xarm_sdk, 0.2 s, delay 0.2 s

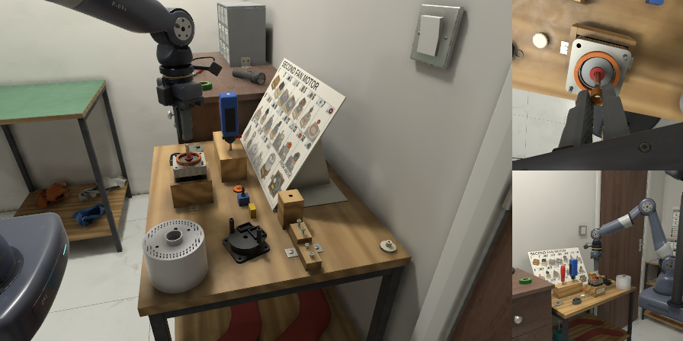R 433 248 172, 0 0 -100, 49 -87 0, 13. Base. Camera 435 -463 468, 20 85 -50, 97 -23 -1
arm.set_servo_cartesian([433.2, 248.0, 171.6, -179.9, 0.2, 29.5])
arm.set_gripper_position(97)
base.move(0.0, 0.0, 0.0)

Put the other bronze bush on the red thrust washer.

arm.set_servo_cartesian([433.1, 248.0, 160.9, -180.0, -0.1, 29.5])
arm.set_gripper_position(0)
base.move(0.0, 0.2, 0.0)
